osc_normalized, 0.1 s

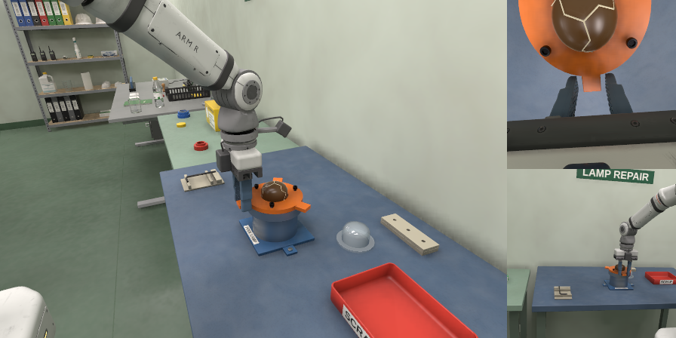R 547 199 99, -1 0 -100, -1 -100 0, 34. Camera 385 -311 419, 31 85 -42, 93 -36 -4

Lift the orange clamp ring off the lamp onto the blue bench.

[0.006, 0.003, 0.006, 0.000, 0.000, 0.000, 1.00]
